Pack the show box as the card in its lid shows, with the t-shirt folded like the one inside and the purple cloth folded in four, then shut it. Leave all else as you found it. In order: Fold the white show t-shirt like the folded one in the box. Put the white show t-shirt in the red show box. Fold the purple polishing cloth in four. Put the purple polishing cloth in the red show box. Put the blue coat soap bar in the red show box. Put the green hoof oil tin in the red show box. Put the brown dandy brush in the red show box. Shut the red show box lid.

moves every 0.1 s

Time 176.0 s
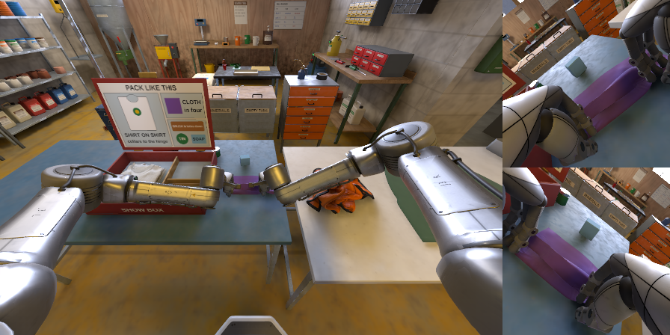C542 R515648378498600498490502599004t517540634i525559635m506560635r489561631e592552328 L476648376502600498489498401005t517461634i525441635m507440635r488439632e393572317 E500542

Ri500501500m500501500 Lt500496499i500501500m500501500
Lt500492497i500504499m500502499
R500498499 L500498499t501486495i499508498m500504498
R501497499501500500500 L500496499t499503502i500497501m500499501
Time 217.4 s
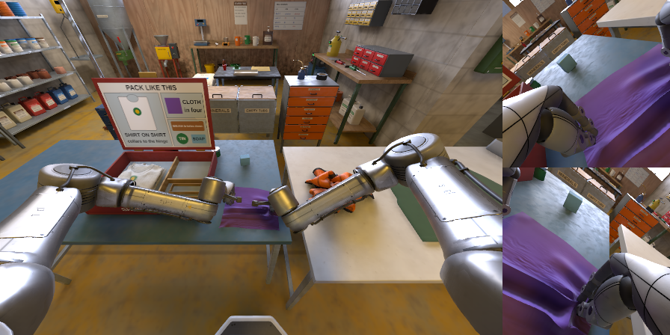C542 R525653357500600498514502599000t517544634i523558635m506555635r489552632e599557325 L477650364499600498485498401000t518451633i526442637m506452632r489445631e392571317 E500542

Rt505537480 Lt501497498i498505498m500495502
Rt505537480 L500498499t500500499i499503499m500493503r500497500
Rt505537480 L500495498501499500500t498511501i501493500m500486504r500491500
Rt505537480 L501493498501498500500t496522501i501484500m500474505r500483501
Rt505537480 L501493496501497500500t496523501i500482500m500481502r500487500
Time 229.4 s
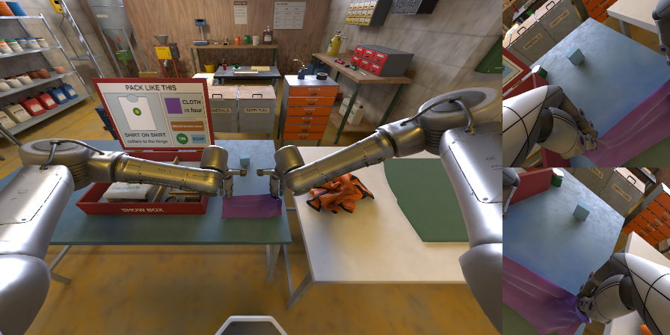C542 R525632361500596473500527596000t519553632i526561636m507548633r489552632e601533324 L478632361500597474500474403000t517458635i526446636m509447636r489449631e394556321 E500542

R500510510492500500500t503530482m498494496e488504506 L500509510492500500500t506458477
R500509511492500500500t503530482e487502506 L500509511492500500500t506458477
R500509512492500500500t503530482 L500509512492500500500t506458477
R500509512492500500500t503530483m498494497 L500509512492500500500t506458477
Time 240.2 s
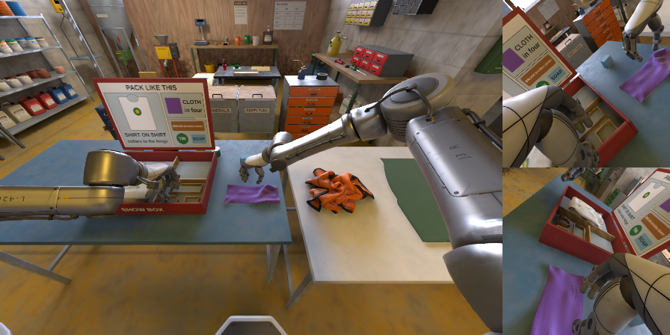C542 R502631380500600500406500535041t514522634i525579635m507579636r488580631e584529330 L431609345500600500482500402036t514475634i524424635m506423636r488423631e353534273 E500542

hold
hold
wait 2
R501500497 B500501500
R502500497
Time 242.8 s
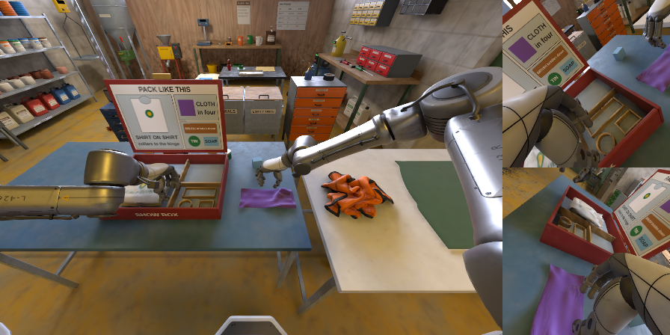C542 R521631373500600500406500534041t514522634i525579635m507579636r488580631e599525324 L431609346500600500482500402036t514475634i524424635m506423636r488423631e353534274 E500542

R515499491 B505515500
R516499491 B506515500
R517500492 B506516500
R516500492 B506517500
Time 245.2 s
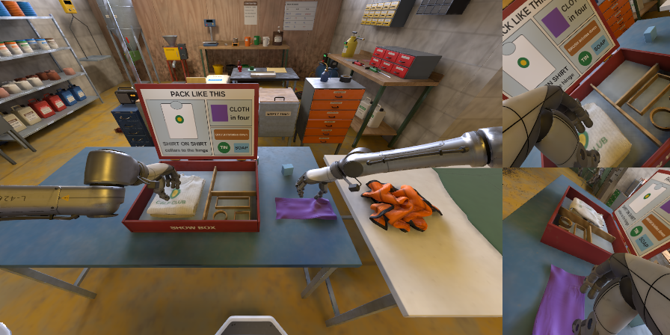C542 R561631359500600500406500534041t514522634i525579635m507579636r488580631e631527300 L431608346500600500482500402036t514475634i524424635m506423636r488423631e353534274 E500542

R513500494 B505514500
R512500494 B504513500
R511499495 B504512500
R512499495 B504511500
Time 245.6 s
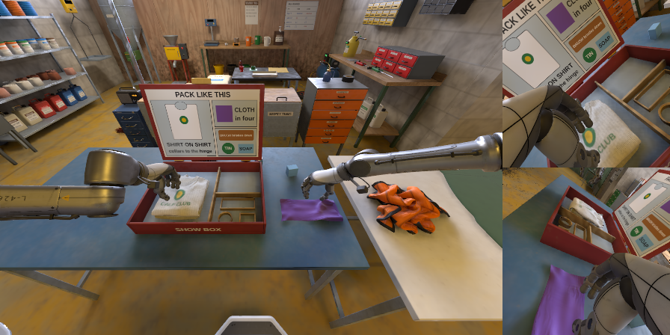C542 R566631357500600500406500534041t514522634i525579635m507579636r488580631e635528295 L431609346500600500482500402036t514475634i524424635m506423636r488423631e353534274 E500542

R512499495 B504511500
R510499496 B504511500
R509499495e503498495 B503510500
R508500495 B503509500
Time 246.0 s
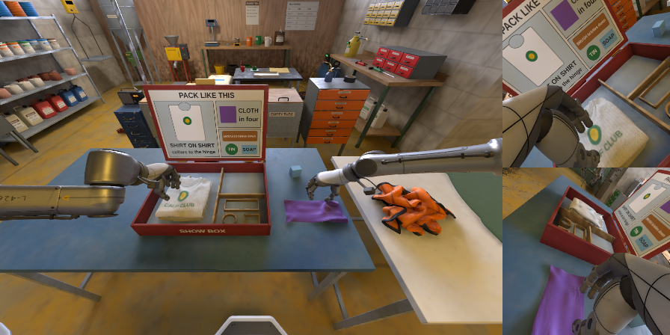C542 R571631355500600500406500534041t514522634i525579635m507579636r488580631e637528292 L431608346500600500482500402036t514475634i524424635m506423636r488423631e353534274 E500542

R508499496 B503508500
R508499497 B503507500
R508500497 B502507500
R507500497 B502506500
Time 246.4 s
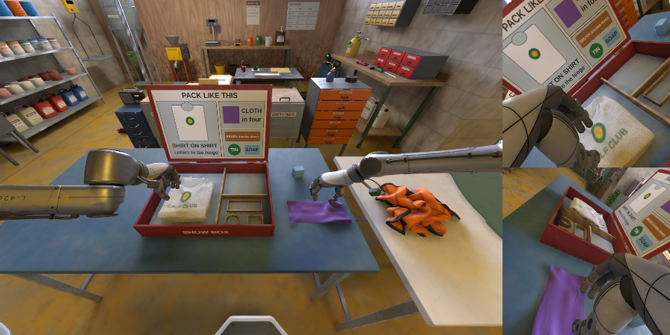C542 R574631354500600500406500534041t514522634i525579635m507579636r488580631e638529290 L431608346500600500482500402036t514475634i524424635m506423636r488423631e353534274 E500542

R504499497 B502505500
R503498497 B502504501
R504499498 B501504500
R503499498 B501503500
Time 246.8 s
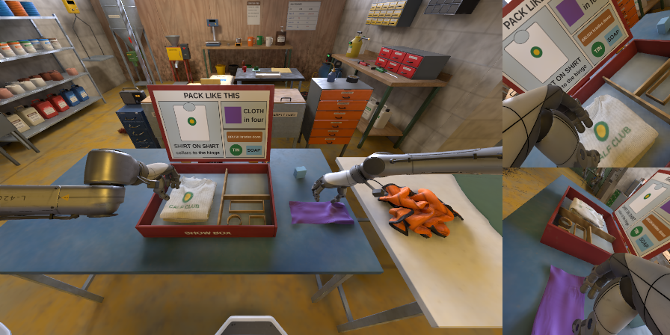C542 R576631354500600500406500534041t514522634i525579635m507579636r488580631e640529288 L431608346500600500482500402036t514475634i524424635m506423636r488423631e353534274 E500542

R502499498 B501502500
hold
R501500499
hold
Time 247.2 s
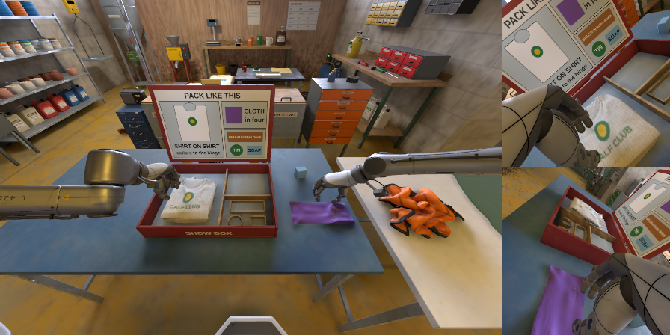C542 R577631353500600500406500534041t514522634i525579635m507579636r488580631e640529288 L431608346500600500482500402036t514475634i524424635m506423636r488423631e353534274 E500542

hold
hold
R499501499500498500500
R498504499500495500500
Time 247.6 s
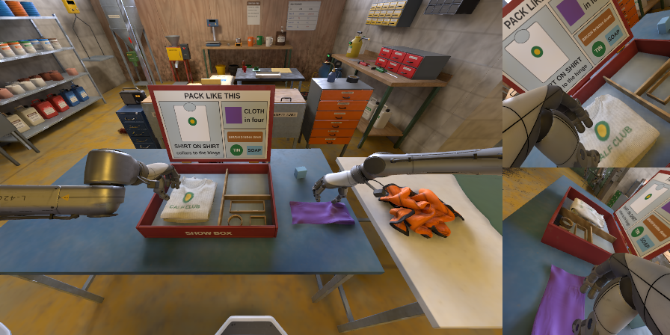C542 R576632353500600500405500532041t514522634i525579635m507579636r488580631e640529288 L431608346500600500482500402036t514475634i524424635m506423636r488423631e353534274 E500542

R497508499500492500500
R497510499500491500500
R496513499500491499500
R497514499500491499500
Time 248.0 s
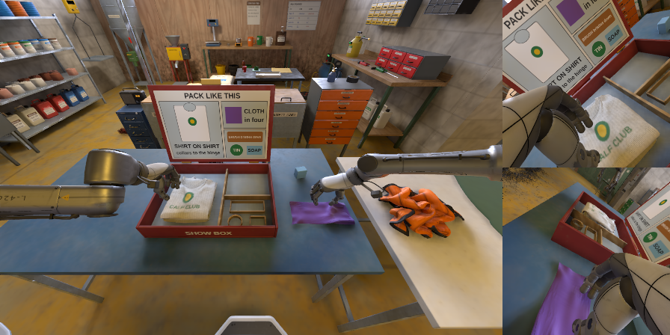C542 R575637353500600499402500520041t514522634i525579635m507579636r488580631e639534291 L431608346500600500482500402036t514475634i524424635m506423636r488423631e353534274 E500542

R498515499500490500500
R499516499501490500500
R499518499501491500500
R499519499500492499500e492515512
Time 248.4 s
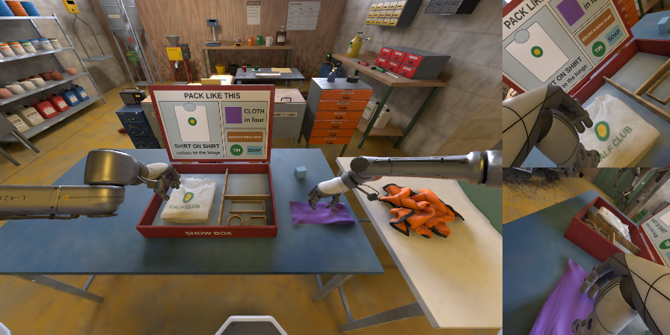C542 R575643353500600500400500508041t514522634i525579635m507579636r488580631e637541294 L431608346500600500482500402036t514475634i524424635m506423636r488423631e353534274 E500542

R500521499500494499500e492515512
R500521500500495500500e493515510
R500519499e495517506
R500513499e496510505
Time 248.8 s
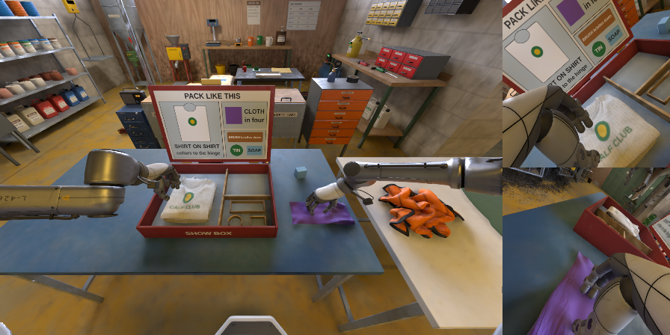C542 R575653353500600500400500500041t514522634i525579635m507579635r488580631e635548298 L431609346500600500482500402036t514475634i524424635m506423636r488423631e353535274 E500542

Re498507502
R501503498
hold
Ri500501501
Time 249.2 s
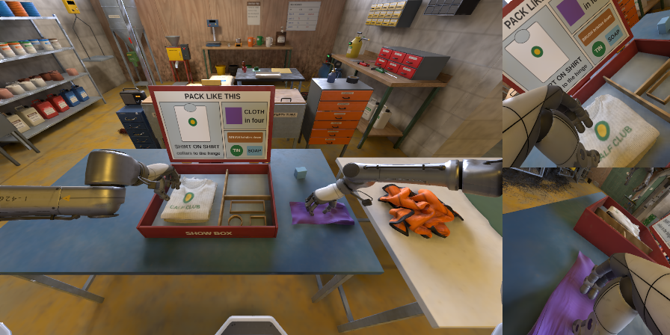C542 R574653354500600500400500500040t514522634i525578635m507579635r488580631e635549298 L431609346500600500482500402036t514475634i524424635m506423636r488423631e353535274 E500542

Rt500502501i500500501m500499501r500499500
Rt501505500i500497500m500496500r500495500
Ri500496500m500495500
Rt501506500i500495500m500495500r500495500
Rm500495500r500496500
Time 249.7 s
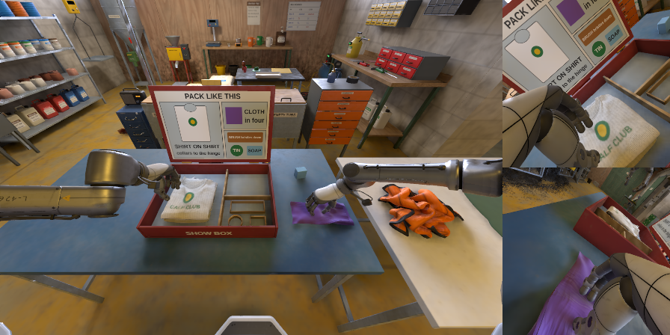C542 R574653354500600500400500500033t514526634i525575635m507574635r488574631e635549298 L431609346500600500482500402036t514475634i524424635m506423636r488423631e353535274 E500542

Rt501505500i500496500m500495500r500496500
Rt501506500i500495500m500495500r500496500
Rt501506500m500495500r500496500
Rt501506500i500496500m500495500r500496500
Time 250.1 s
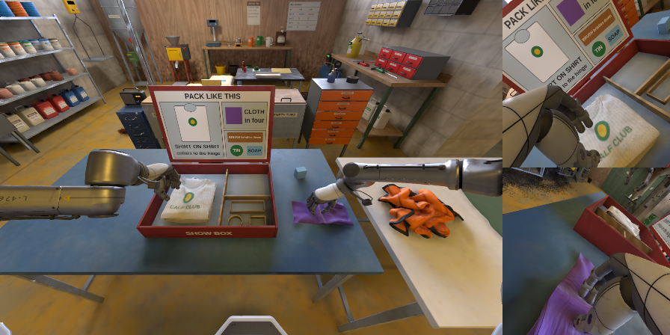C542 R575653354500600500400500500025t515529635i525571635m507569635r489570631e635549298 L431609346500600500482500402036t514475634i524424635m506423636r488423631e353535275 E500542

Rt501506500i500495500m500495500r500496500
Rt501507499m500495500r500496500
Rt501508499i500496500m500495500r500495500
Rt501507499i500495500m500494500r500495500
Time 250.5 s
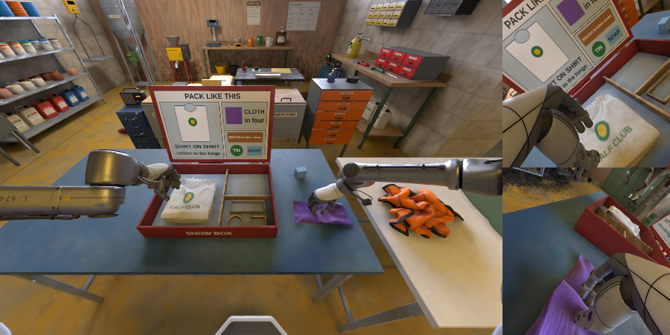C542 R575653354501600500400501500013t516535635i525566635m507562636r489563631e635548298 L431609346500600500482500402036t514475634i524424635m506423636r488423631e353535275 E500542

Rt501506500m500494500r500495500
Rt501505500i500495500m499494500r500495500
Rt500501500i500495500m499500500r500495500
Ri500494500r500495500
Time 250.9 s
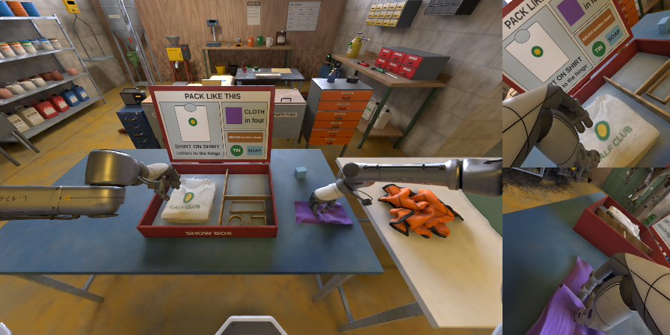C542 R574653354500600500400500500010t516535635i525562636m506559636r489557631e635549298 L431609346500600500482500402036t514475634i524424635m506423636r488423631e353535275 E500542

Rt501510497i499496498m500496498r500496500
Rt503526491i498488495m500491496
Rt505537483i497483491m500488494
Rt505537481i497482491m499488494
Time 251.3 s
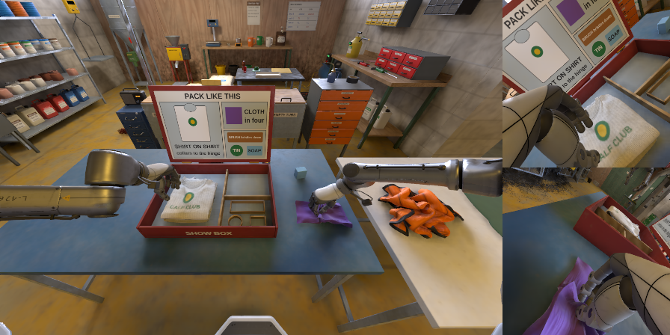C542 R574653354500600500400500500000t517541634i526558634m507558635r489554631e635549298 L431609346500600500482500402036t514475634i524424635m506423636r488423631e353535274 E500542

Rt505536481
Rt505536481i494484492
Rt505537481i492486493m499487494r500499500
Rt505537481i493485493
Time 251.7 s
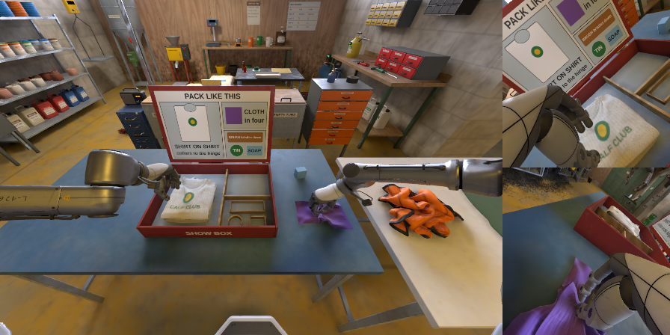C542 R575653354500600500400500500000t517542633i526557634m505558635r489554631e635549298 L431609346500600500482500402036t514475634i524424635m506423636r488423631e353535274 E500542

Rt505536481i496483492r500499500
Rt505536481m500487494
Rt505536481
Rt505536481i491486493m500486494r500499500
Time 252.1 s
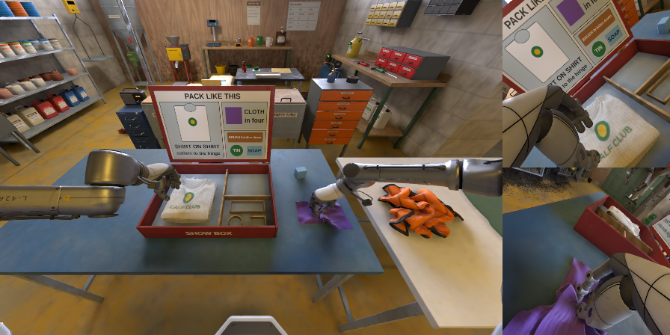C542 R575653354500600500400500500000t517542633i530555633m505558635r489553631e635549298 L431609346500600500482500402036t514475634i524424635m506423636r488423631e353535274 E500542

Rt505536481
Rt505536481i494484492
Rt504535481i499479490
Rt504535481
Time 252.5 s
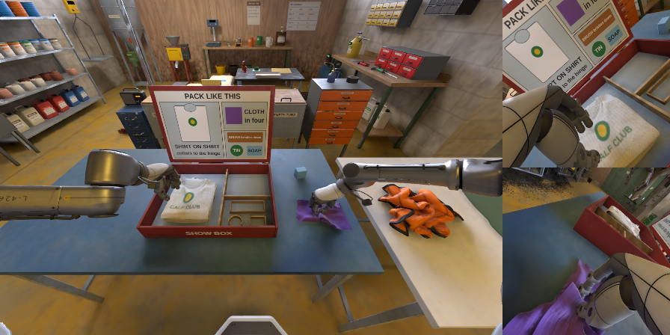C542 R575653354501600500400501500000t518544633i528558634m504556635r489552631e635549298 L431609346500600500482500402036t514475634i524424635m506423636r488423631e353535274 E500542

Rt504535482i493482492
Rt504535482
Rt504535482i495481491
Rt504535481
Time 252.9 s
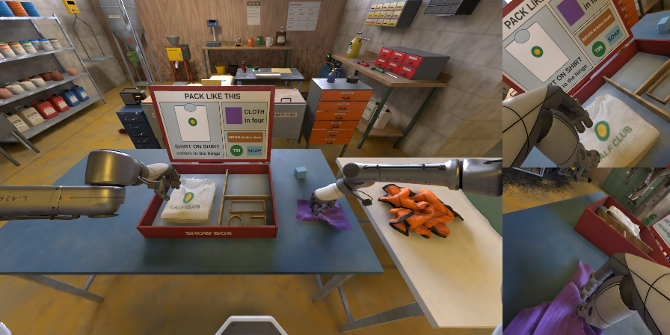C542 R575653354501600500400501500000t518544633i523559635m504556635r489552631e635549298 L431609346500600500482500402036t514475634i524424635m506423636r488423631e353535275 E500542

Rt504535481i497480490
Rt504535481i498479490
R500502499t504535481
R500497499t504535481
R501491498t504534481
R501483499t504534481
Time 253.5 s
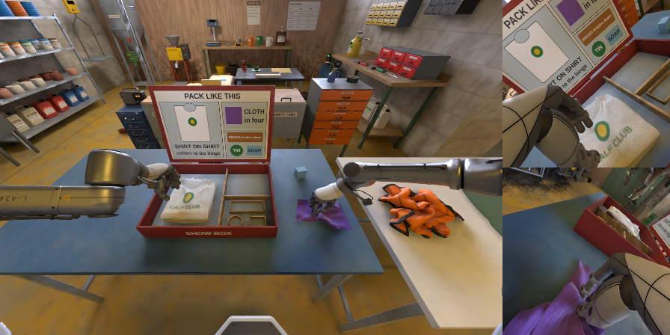C542 R574652353501600500400501500000t518545633i525559635m504556635r489552631e635548297 L431609346500600500482500402036t514475634i524424635m506423636r488423631e353535274 E500542

R500477499t504534481e501486498
R499475499t504534481
R499474499t504534481
R500475500t504534481
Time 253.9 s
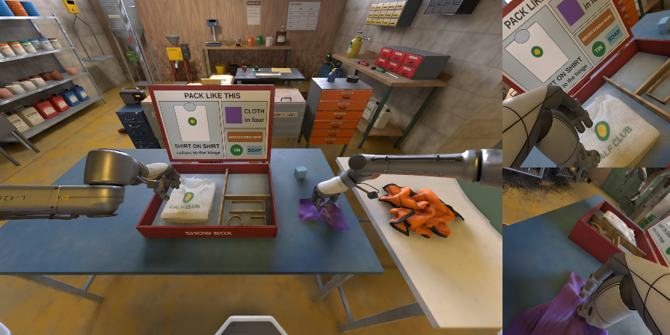C542 R574642353501600500400501500000t518545633i525559635m504556635r489552631e637541295 L431608346500600500482500402036t514475634i524424635m506423636r488423631e353534274 E500542

R500475499t504534482
R500476499t504534482
R499475500t504534481e500487498
R499476501t504534481e500488498
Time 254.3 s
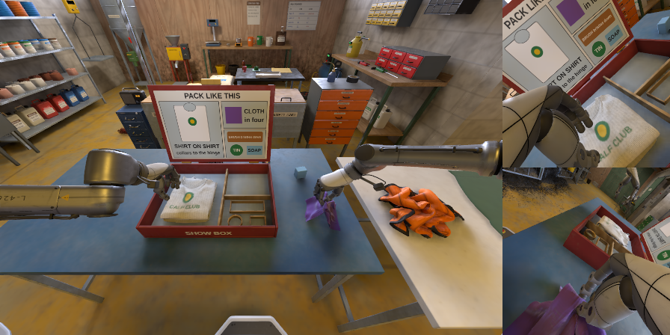C542 R574632353501600500400501501000t518545633i525559635m504556635r489552631e638535293 L431608346500600500482500402036t514475634i524424635m506423636r488423631e353534274 E500542

R499476501t504534481e500489498
R499477500t504534481e500491498
R498477501500500501500t504534481e500492498
R497477503t504534481e498492501
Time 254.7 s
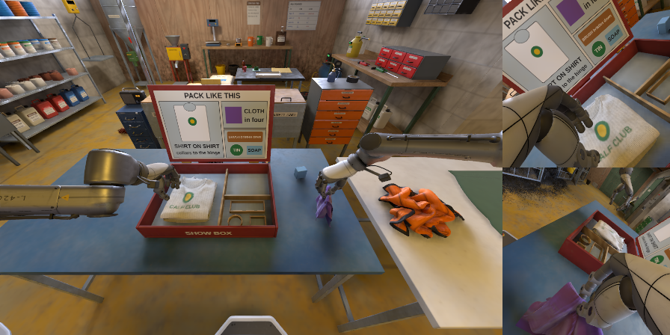C542 R574622354500600500400500501000t518545633i525559635m504556635r489552631e638531291 L431608346500600500482500402036t514475634i524424635m506423636r488423631e353534274 E500542

R496477506t504534482
R494478507t504534482
R493479508t504534481
R493482507t504534481
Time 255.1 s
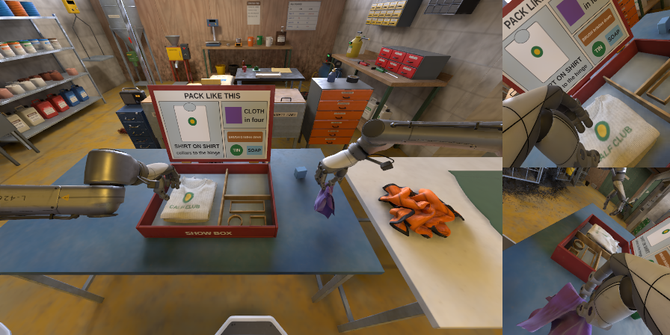C542 R572613357500600500400500501000t518545633i525559635m504556635r489552631e637527292 L431608346500600500482500402036t514475634i524424635m506423636r488423631e353534274 E500542

R495487505t504534481
R498493502t504534481
Rt504534482
R500499499t504534482
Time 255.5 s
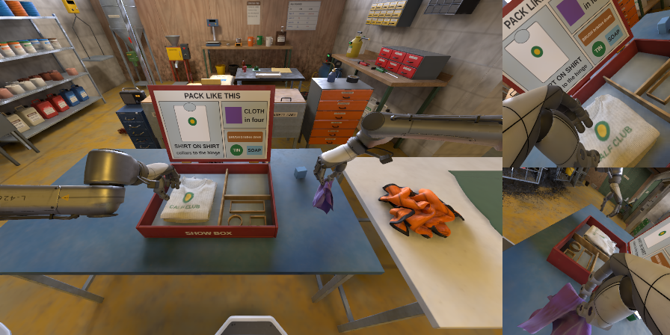C542 R570610359500600500400500501000t518545633i525559635m504556635r489552631e637526292 L431608346500600500482500402036t514475634i524424635m506423636r488423631e353534274 E500542

Rt504534481
Rt504534481
Rt504534481
R499500500t504534481
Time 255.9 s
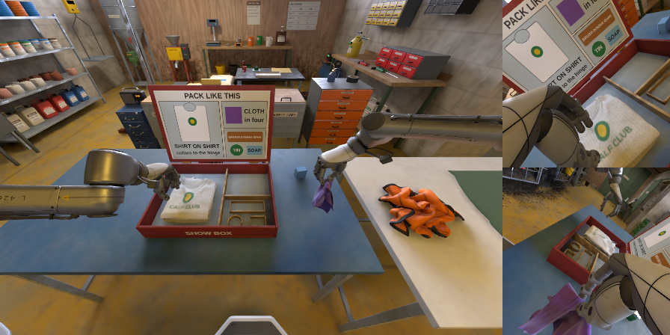C542 R570610359500600500400500501000t518545633i525559635m504556635r489552631e637526292 L431608346500600500482500402036t514475634i524424635m506423636r488423631e353534274 E500542

Rt504534482
Rt504534482
Rt504534481
Rt504534481
